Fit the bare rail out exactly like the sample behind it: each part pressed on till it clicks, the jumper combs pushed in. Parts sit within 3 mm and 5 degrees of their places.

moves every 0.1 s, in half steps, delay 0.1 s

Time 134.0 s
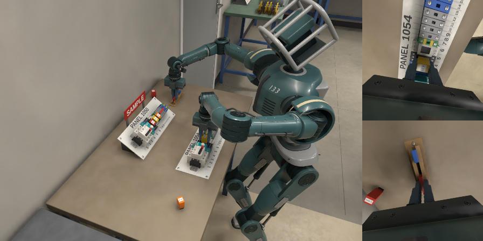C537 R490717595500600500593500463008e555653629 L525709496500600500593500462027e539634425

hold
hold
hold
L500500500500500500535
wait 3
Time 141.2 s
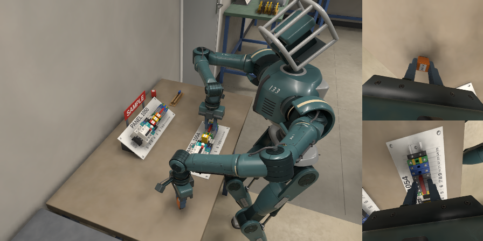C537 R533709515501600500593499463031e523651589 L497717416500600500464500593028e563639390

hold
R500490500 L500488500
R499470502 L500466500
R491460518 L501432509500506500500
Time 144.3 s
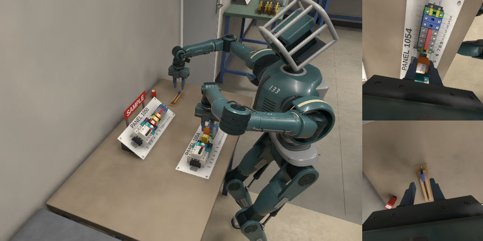C537 R495709609500600500593500462037e565651635 L527702503500600500593500462027e539631430

R506536508 L500520500
R504532506 L500518500
R503526503 L502516501
R502518501 L502514501
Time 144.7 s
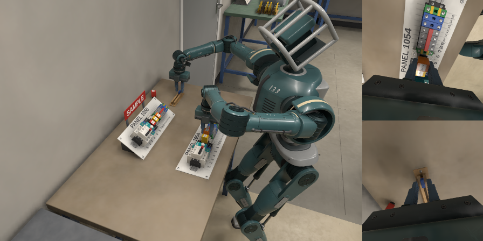C537 R496716610500600500592500462023e566652635 L527705503500600500593500462027e538632430

L500514500
L499514497
R498500499 L499512497
hold
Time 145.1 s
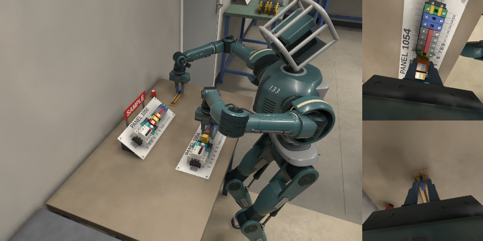C537 R496717611500600500592500462023e566653635 L528707503500600501593500462027e538634431

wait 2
L499516497
L499522497
L499528497
L499526497
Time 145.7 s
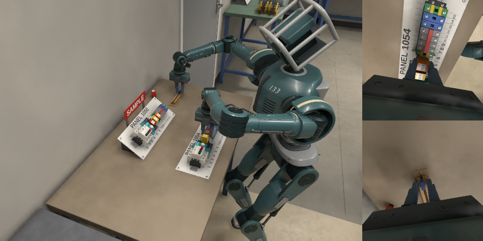C537 R496717611500600500592500462023e566653635 L528708503500600501593501462027e538634431

L499526497
hold
L499518497
L499510497
L499504497
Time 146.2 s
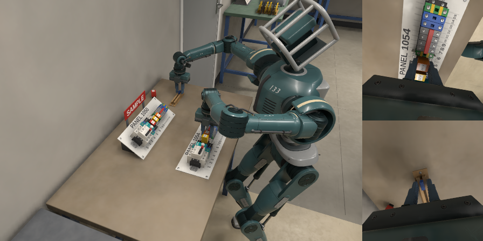C537 R496717611500600500592500462023e566653635 L528709503500600500593500462027e538635431

L499500497
hold
hold
L499498497
L499496497
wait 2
R500500500502498501477
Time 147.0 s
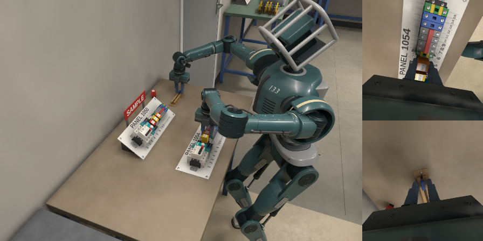C537 R496717611500600500592500462023e566653635 L528709503500600501593500462027e538634431

hold
R501500498500500500500
hold
hold
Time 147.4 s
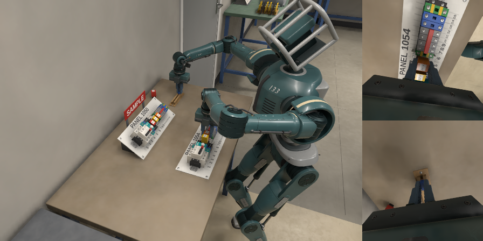C537 R496717611500600500593500462009e566653635 L528709503500600501593500462027e538634430

hold
hold
hold
L500500500500500500500
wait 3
L500500500500500500528
hold
hold
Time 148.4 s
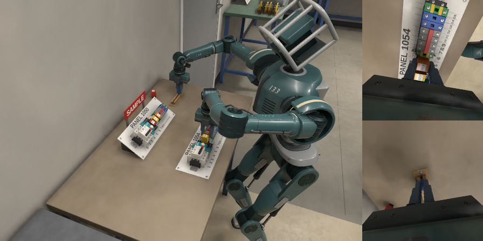C537 R496717610500600500593500462008e566653635 L528709503500600501593500462034e538635431

hold
hold
hold
R502492501 L501492498
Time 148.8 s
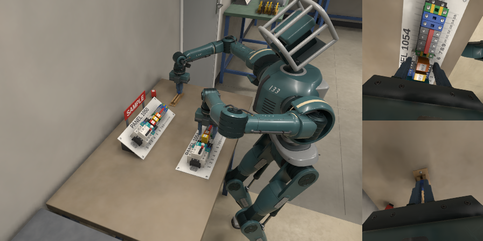C537 R496717610500600500593500462008e566653635 L528708503500600501593500462055e538635431

R504472495 L499470496
R511452476 L491454482
R527442442 L479456450
R540444410 L468464417
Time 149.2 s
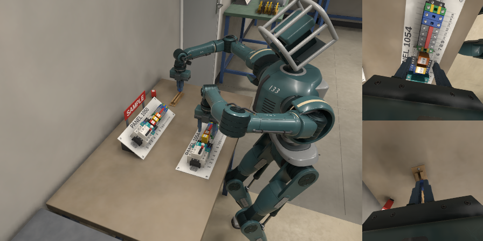C537 R498711607500600500593500462008e566652635 L526702500500600501593500462055e539632429

R547458391 L459472392
R552474383 L453476382
R553486379 L452478377498500499500
R554490377e455494478 L453478375e551498429
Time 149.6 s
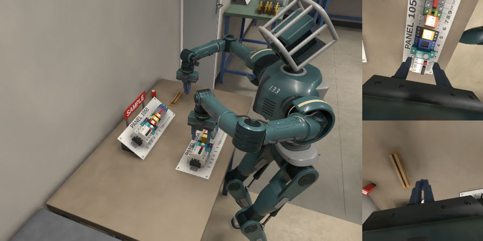C537 R508703585500600501593501462008e565651635 L518696478500600501593501462055e547631411

R554492377 L453478375
R553490379498498499500 L452478377
R555492379 L450480376
R555492379 L451484379
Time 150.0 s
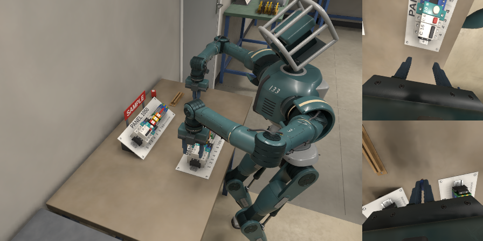C537 R520701560500600501593500463008e553650628 L508691452500600501593500462055e557632397

R556494378e414490419 L457490387
R553496381 L465496407e516504484
R549500390 L475504438498500499500e509500493
R542504411 L486508468
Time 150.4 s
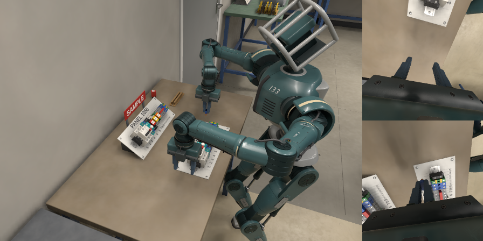C537 R531700535500600501593500463008e535648612 L499690430500600500593500462055e563634391

R527512442
R513512469 L499502497500500500500
hold
R501502498
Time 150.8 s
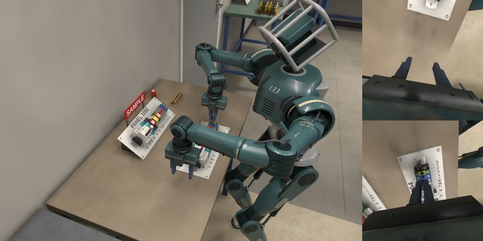C537 R537702524501600501593499463008e527649598 L498691427500600500593500462055e564634391

hold
R500500500
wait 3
R500502500
R502506501500498500500
R503508499
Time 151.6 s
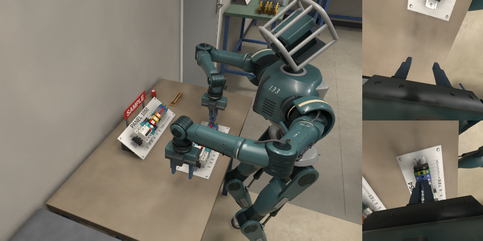C537 R537702524501600501593499463008e527649598 L498691427500600500593500462055e564634391

R502510501
R500510500
R500510500
R500512500
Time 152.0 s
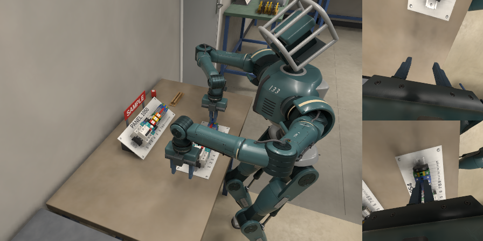C537 R537704524501600501593499464008e527650598 L498691427500600500593500462055e564634391

R500512500
R500512500
R500512500
R500512500
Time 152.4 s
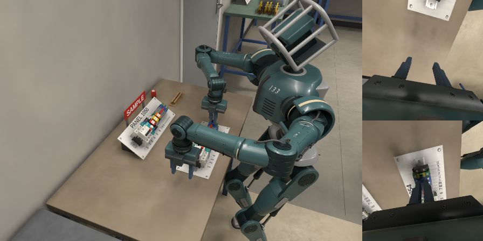C537 R537707524501600501593499464008e527652598 L498691427500600500593500462055e564634391

R500512500
R500512500
R500512500
R500512500
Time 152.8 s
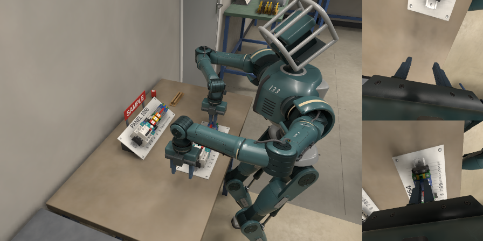C537 R537709524501600501593499464008e527653598 L498691427500600500593500462055e564634391

R500500500
hold
hold
hold
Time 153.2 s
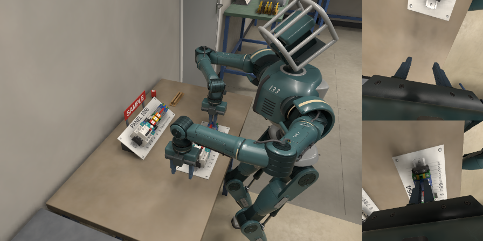C537 R537709524501600501593499464008e527653598 L498691427500600500593500462055e564634391

hold
hold
R500500500500500500540
R500500500500500500540
R500500500500500500540
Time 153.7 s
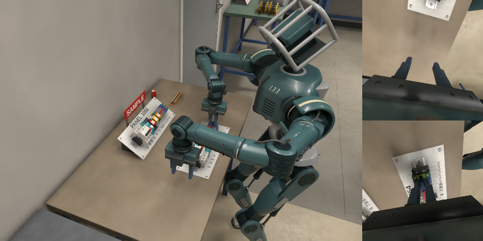C537 R537709524501600501593499464018e527653598 L498691427500600500593500462055e564634391

R500500500500500500540
hold
hold
hold
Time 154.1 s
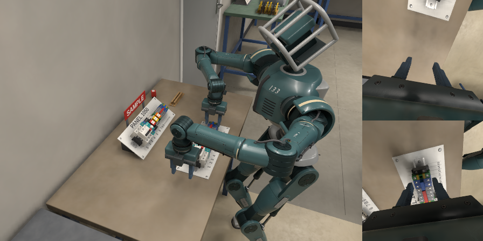C537 R537709524501600501593499464054e527653598 L498691427500600500593500462055e564634391

hold
hold
R494484506500506500500
R484464516500514500500
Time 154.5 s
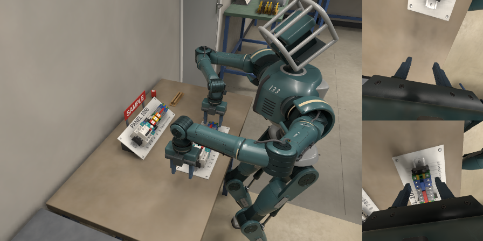C537 R537708524501600501593499463062e527653598 L498691427500600500593500462055e564634391

R460460541500536500500
R433468570500560500500
R415482591502576501500
R409492597502582501500
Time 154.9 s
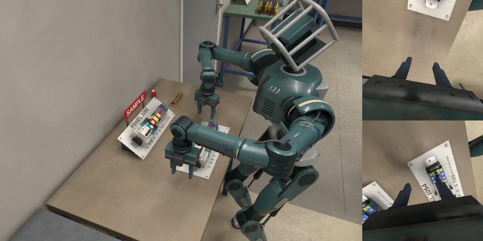C537 R527701535501600500577499436062e532650607 L498691427500600500593500462055e564634391

R405498600501584503500
R405500600501584503500
R407502601502584501500e534494531
R408502599502584501500
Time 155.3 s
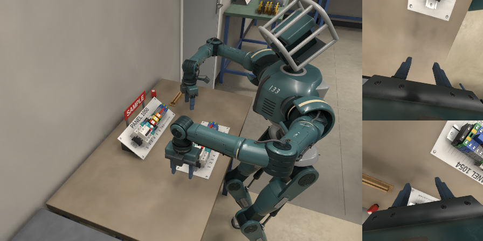C537 R507700555501600500526500403062e542650619 L498691427500600500593500462055e564634391

R406500598501584503500
R406500598501586503500
R406500598502586501500
R407502596504584501500
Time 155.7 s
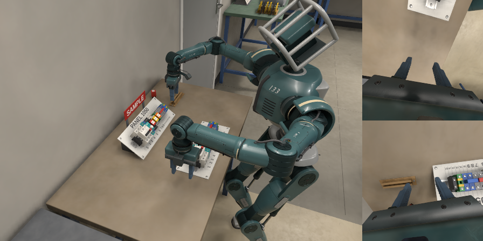C537 R487700576501600499464500407062e545650622 L498691427500600500593500462055e564634391

R405502596503584503500
R405502596503584503500
R414508588501578503500
R421516578501570503500
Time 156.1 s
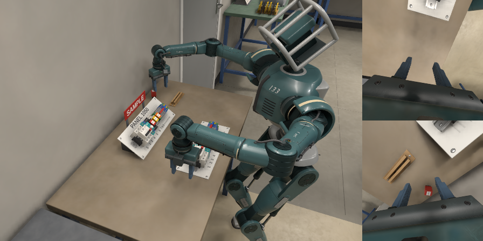C537 R467701596501600500417501444062e540650617 L498691427500600500593500462055e564634391

R443522554501550503500
R467526529504528501500
R486520510504510501500
R495510502
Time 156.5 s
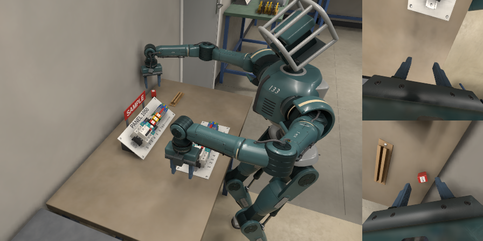C537 R457705606501600500404501473062e532651607 L498691427500600500593500462055e564634391

hold
R498500499500500500500
hold
hold
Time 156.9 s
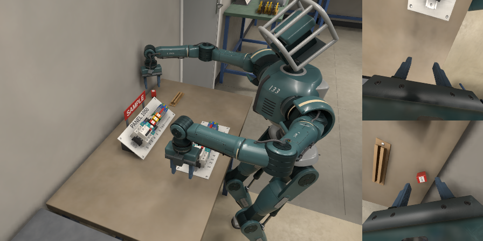C537 R457706607500600500404501473062e531652606 L498691427500600500593500462055e564634391

hold
R501518496500498500486
R503538497500496500500
R503550497500496500500
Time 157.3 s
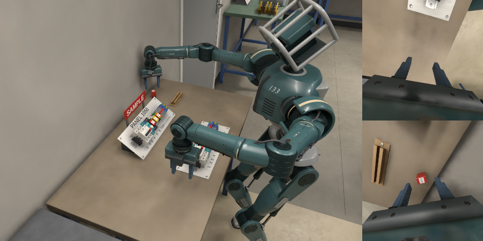C537 R457708606500600500404500472056e531652606 L498691427500600500593500462055e564634391

R503546499
R501536498
R500522500
R500510500
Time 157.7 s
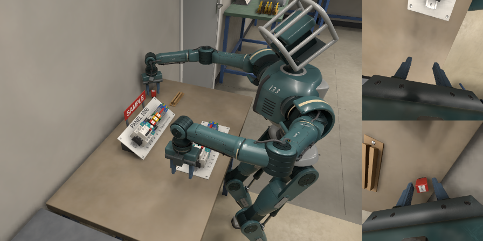C537 R457717606500600500404500471048e531656606 L498691427500600500593500462055e564634391

hold
R500500500
hold
R500500500500500500468
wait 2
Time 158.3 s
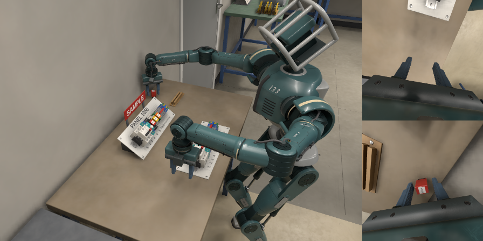C537 R457718606500600500404500471045e531657606 L498691427500600500593500462055e564634391

hold
hold
hold
R500496500
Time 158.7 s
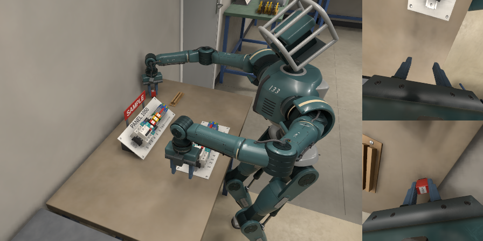C537 R457718606500600500404500471027e531657606 L498691427500600500593500462055e564634391

R500476500
R501450496500498500500
R505418487500492500500
R514398471500484500500
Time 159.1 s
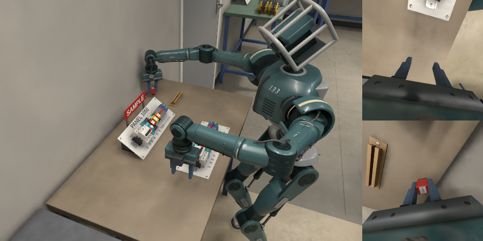C537 R457711605500600500405500470027e532655607 L498691427500600500593500462055e564634391

R529398447500468500500
R542414424498454499500e522460527
R553444404499442497500
R560472390499434497500
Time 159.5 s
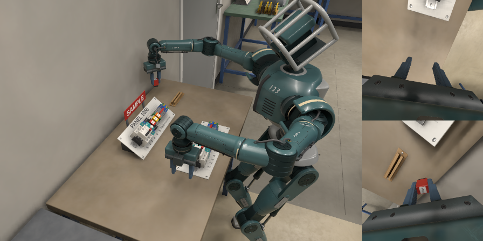C537 R464691593499600500416499446027e536646612 L498691427500600500593500462055e564634391

R563492382499430497500
R563500382499430497500
R565502383499428497500
R565502381499428497500
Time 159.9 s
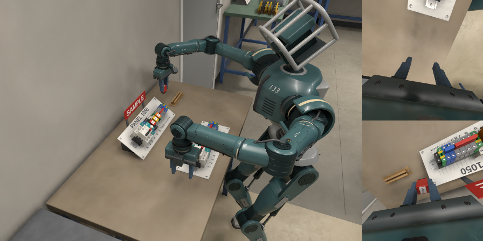C537 R478689569500600501452501412027e537645614 L498691427500600500593500462055e564634391

R565502381499428497500
R563502380499430497500
R563500380499430497500e470490453
R565500381499430497500e467488444
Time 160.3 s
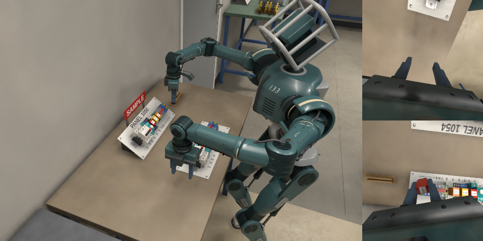C537 R491689545500600501501501400027e532645608 L498691427500600500593500462055e564634391

R565500383498430499500e465498437
R565500381498430499500e464500428
R565500383498430499500e465498413
R564502385499430497500e469500408
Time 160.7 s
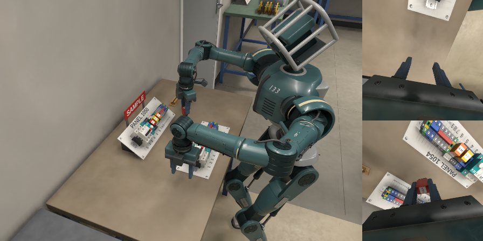C537 R505689521500600501551501414027e525644594 L498691428500600500593500462055e564634391

R564508385499430497500e474498400
R563518387498432499500e480502400
R553536404498442499500e488516409
R541552425498456499500e493530430
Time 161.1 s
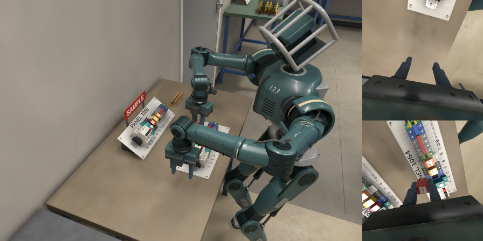C537 R519692497501600501586500449027e520644573 L498691427500600500593500462055e564634391

R525552458498474499500
R510538482
R501520496500498500500
hold
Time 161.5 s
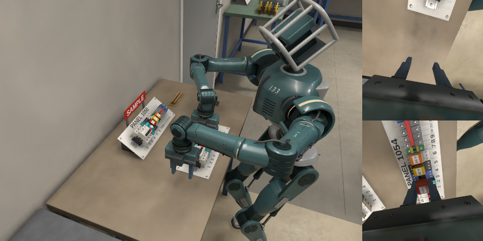C537 R523701489501600500593499463027e519649563 L498691427500600500593500462055e564634391

hold
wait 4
R499508504
R498514506497500501500
R499518504
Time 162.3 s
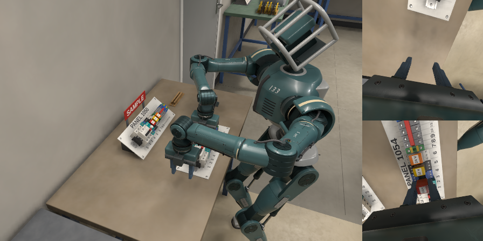C537 R523702489501600501593499463027e519650563 L498691427500600500593500462055e564634391

R499518502
R499516502
R497514501
R500514500
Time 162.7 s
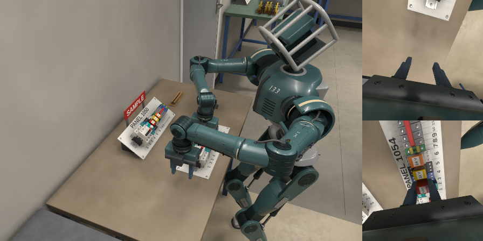C537 R523705490501600500593499463027e519652565 L498691427500600500593500462055e564634391

R500512500
R500510500
hold
hold
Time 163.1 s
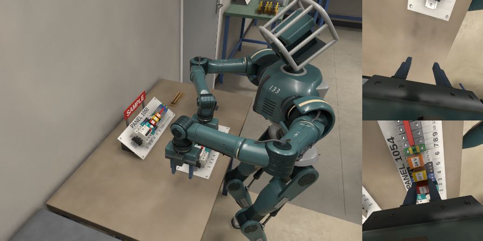C537 R523707490500600499593499463027e519653565 L498691427500600500593500462055e564634391

hold
R499512502
R499518502
R499524502
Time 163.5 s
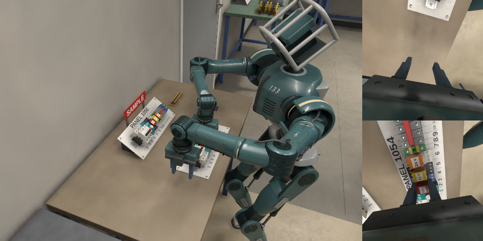C537 R523708490500600499593499463027e519653565 L498691427500600500593500462055e564634391

R497528501
hold
hold
R499512502
R499504502
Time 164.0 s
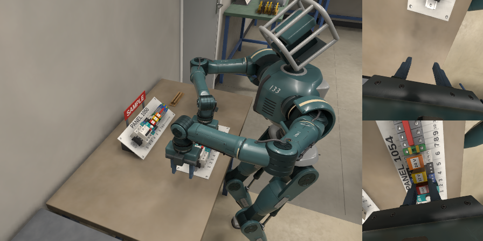C537 R523709490500600499593499463027e519654565 L498691428500600500593500462055e564634391

R498498499
R498494499
hold
hold
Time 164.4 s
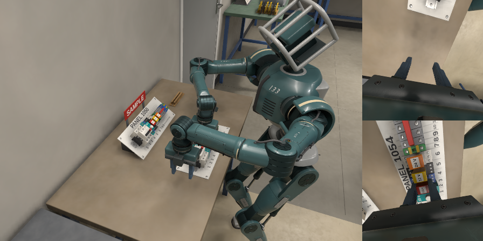C537 R523709490501600499593499463027e519654564 L498691427500600500593500462055e564634391

R500500500
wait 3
R500500500500500500528
hold
hold
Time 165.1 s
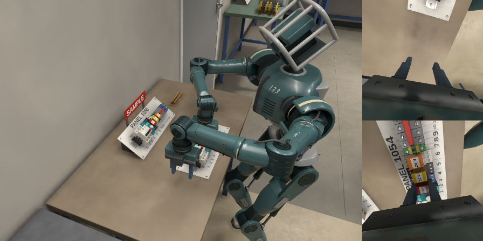C537 R523709490501600499593499463029e519653564 L498691427500600500593500462055e564634391

hold
hold
hold
R500490500
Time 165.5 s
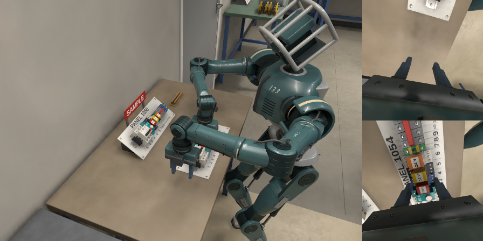C537 R523709490501600499593499463055e519653564 L498691427500600500593500462055e564634391

R500464500
R501434503500494500500
R507406509500474500500
R516400516500450500500
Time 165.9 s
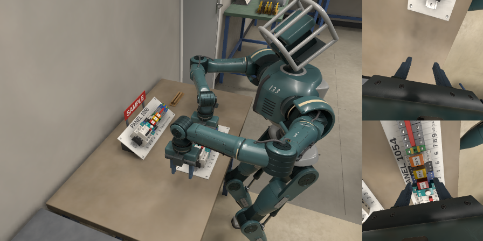C537 R523702490501600499594499465055e519650565 L498691427500600500593500462055e564634391

R524418523500426500500
R530442530503408499500
R531458532503402499500e505474523
R531464532500400500500e507468528
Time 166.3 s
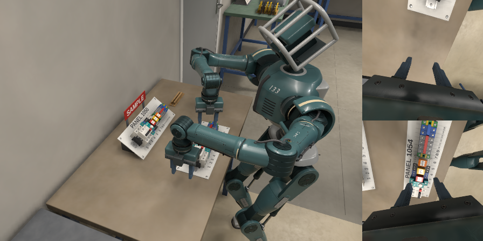C537 R527684495500600500599500514055e519642568 L498691427500600500593500462055e564634391

R531466532500400500500e506476530
R529468531500402500500e510470527
R528470529501408498500e509472522
R525474526501422498500e506486519
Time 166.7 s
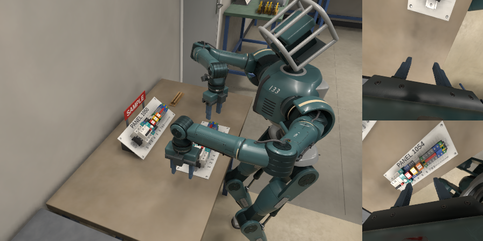C537 R534677502500600499566501576055e521636574 L498691427500600500593500462055e564634391

R517482519501446498500e504492512
R509490510500470500500e504490506
R503496503502488501500e503488503
hold
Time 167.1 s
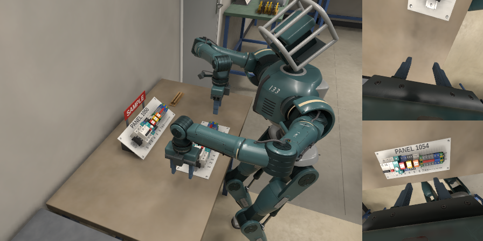C537 R538673506500600499529501596055e522633577 L498691427500600500593500462055e564634391

R500500500500500500500
hold
hold
hold
